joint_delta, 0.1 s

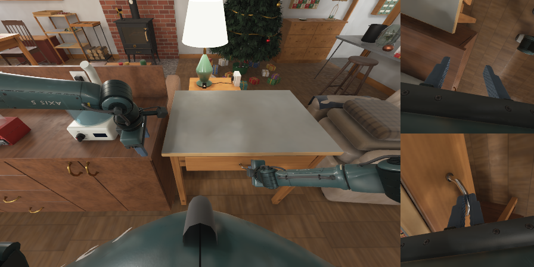R joints 61 44 -115 89 5 -41 13, 503 -254 671, 64 -1 -77, -77 -1 -64, 9. L joints 110 46 -118 118 -96 69 -12, 438 188 942, 21 2 -98, -97 -10 -21, 62. Torso joints 389. Base. Head 0 45. Camera 109 0 1320, 71 0 -71, 0 -100 0

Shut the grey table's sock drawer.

R503484504465505515493491 L499498500497501500498500 B500500500
